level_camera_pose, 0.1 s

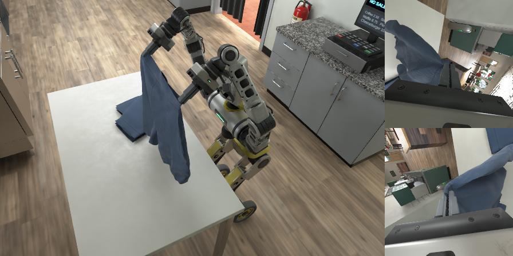R -175 596 1004, -69 64 -34, 57 77 29, 3. L -13 585 706, -68 64 -35, -57 -77 -29, 2. Base. Camera 1937, 2 72 70, 100 -3 0
R456649501431564466557577529003 L497646427432564465443423471002 B500500500

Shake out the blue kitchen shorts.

R456649501431564466557577528000 L497646427432564465443423471000
